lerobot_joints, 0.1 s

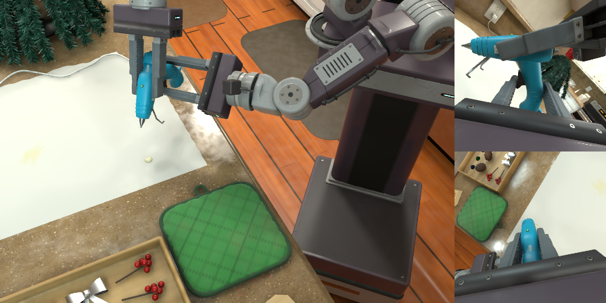R joints 49 26 83 30 59 -59, 453 -469 143, 48 10 -87, -2 -99 -13, 30. L joints -50 72 47 112 46 -92, 383 -471 119, -4 -99 -10, -83 -2 55, 50. Torso joints 629. Camera 1012 -108 724, -61 -23 -76, -34 94 -1
{"right_j1.pos": 49.1, "right_j2.pos": 26.3, "right_j3.pos": 83.1, "right_j4.pos": 30.4, "right_j5.pos": 59.0, "right_j6.pos": -59.2, "right_grip.pos": 27, "left_j1.pos": -50.0, "left_j2.pos": 71.8, "left_j3.pos": 47.1, "left_j4.pos": 111.7, "left_j5.pos": 46.3, "left_j6.pos": -91.7, "left_grip.pos": 46, "t1.pos": 628.8}

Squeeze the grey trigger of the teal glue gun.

{"right_j1.pos": 49.1, "right_j2.pos": 26.3, "right_j3.pos": 83.4, "right_j4.pos": 30.3, "right_j5.pos": 58.9, "right_j6.pos": -59.3, "right_grip.pos": 0, "left_j1.pos": -49.9, "left_j2.pos": 71.9, "left_j3.pos": 46.5, "left_j4.pos": 111.5, "left_j5.pos": 46.2, "left_j6.pos": -91.5, "left_grip.pos": 38, "t1.pos": 628.9}
